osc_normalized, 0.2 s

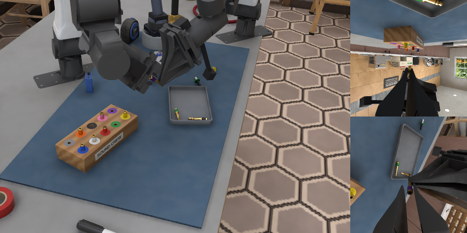R 351 -206 119, 8 72 -69, -13 69 71, 17. L 354 -174 105, 10 -90 -43, 99 3 16, 5. Camera 1022 -548 583, -68 42 -60, 50 87 4

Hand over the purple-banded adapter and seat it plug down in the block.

[-0.001, 0.008, 0.008, 0.006, 0.005, 0.000, 1.00, 0.000, 0.000, 0.000, 0.000, 0.000, 0.000, 1.00]
